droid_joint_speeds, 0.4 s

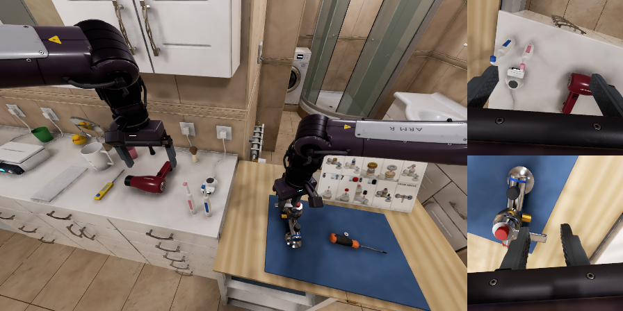R joints 113 41 -117 110 -73 12 141, 454 -176 238, 0 0 -100, -28 96 0, 36. L joints 144 35 -133 101 -76 39 144, 486 227 400, 0 0 -100, 0 100 0, 110. Torso joints 833. Base. Camera 140 2 732, 75 0 -66, 0 -100 0

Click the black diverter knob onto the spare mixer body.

[0.02, -0.02, 0.03, 0.00, -0.03, 0.03, 0.03, 0.67, 0.00, 0.00, 0.00, 0.00, 0.00, 0.00, 0.00, 0.00, 0.001, 0.000, 0.000, 0.000]
